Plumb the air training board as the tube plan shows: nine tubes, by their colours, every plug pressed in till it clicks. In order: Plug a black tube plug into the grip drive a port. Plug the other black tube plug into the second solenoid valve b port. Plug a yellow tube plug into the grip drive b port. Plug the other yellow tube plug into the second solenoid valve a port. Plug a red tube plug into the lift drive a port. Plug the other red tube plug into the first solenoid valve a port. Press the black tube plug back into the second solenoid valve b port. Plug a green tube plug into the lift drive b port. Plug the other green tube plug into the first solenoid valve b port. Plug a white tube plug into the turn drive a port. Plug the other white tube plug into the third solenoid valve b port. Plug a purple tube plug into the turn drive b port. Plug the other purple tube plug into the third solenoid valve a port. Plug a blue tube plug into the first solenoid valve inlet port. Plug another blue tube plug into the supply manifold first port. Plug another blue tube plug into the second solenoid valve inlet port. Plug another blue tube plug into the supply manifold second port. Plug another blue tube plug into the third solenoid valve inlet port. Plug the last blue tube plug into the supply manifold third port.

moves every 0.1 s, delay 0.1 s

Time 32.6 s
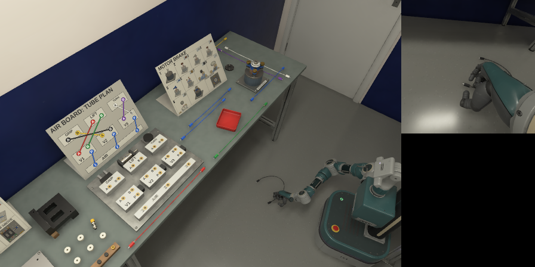C552 R637999488456587476452500588016t517525606i517569608m507543574r490540566l478539560e733952532

R500500500500501500500
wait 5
R500500501
hold
hold
R500500500
hold
R500502501
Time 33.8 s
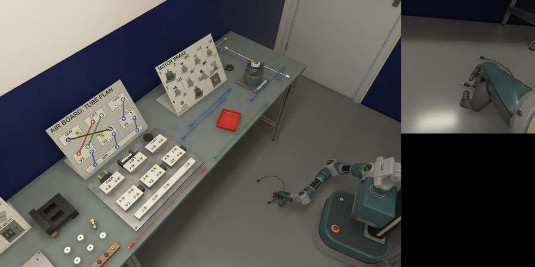C552 R637999488456587476452500588016t517525606i517569608m507543574r490540566l478539560e733953532

R497511506
R494522512
R494526514
R495524513500499500500e500500500
R496514508
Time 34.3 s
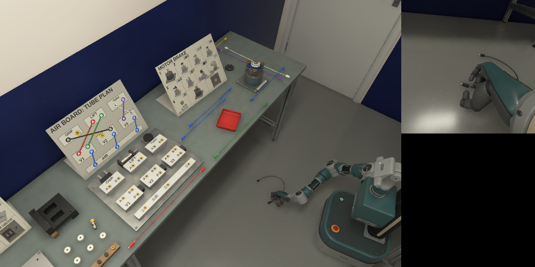C552 R635999493456587476452500588016t517525606i517569608m507543574r490540566l478539560e734953531

R498505504
hold
hold
R493510506
R488520511
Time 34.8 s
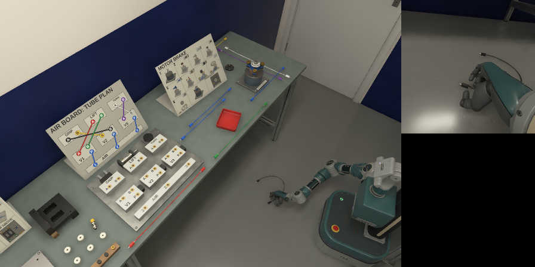C552 R634999494456587476452500588016t517525606i517569608m507543574r490540566l478539560e733953531

R488525511
R493523507
R497520503e496503493
R500514501e497502495
R500507500
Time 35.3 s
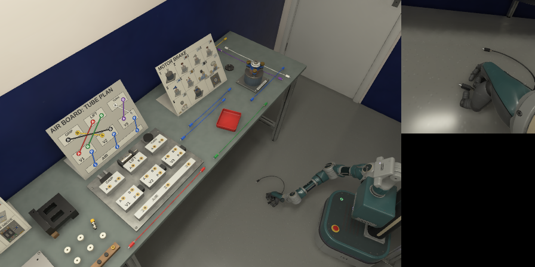C552 R629999498456586475452500588016t518525606i517569607m507543574r490540566l478539560e730955527

hold
Rt499499501
Rt498499501
Rt499502501i500499501
Rt499504501i500496501
hold
Ri500496501
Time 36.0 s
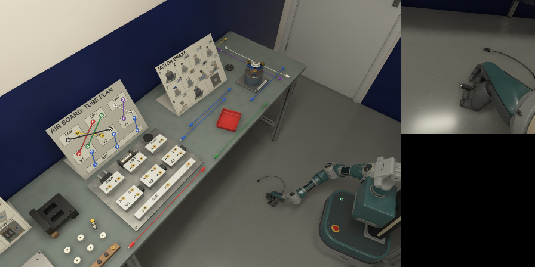C552 R629999499456586475452500588015t518525606i517568607m507543574r490540566l478539560e730955527

R502507499t499504501i500496501
Rt499504500i500496500
Rt499500500i501495500
hold
hold
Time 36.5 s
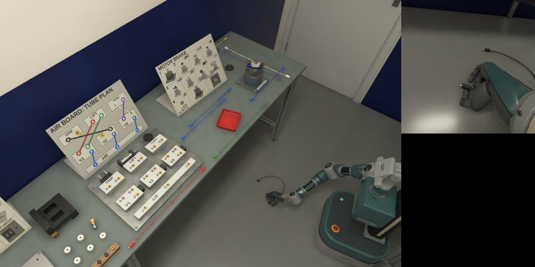C552 R629999499456586476452500588013t519526606i518564607m507543574r490540566l478539560e730955527

Ri500496501
Ri500496501
Ri500496501
Ri500495500
hold
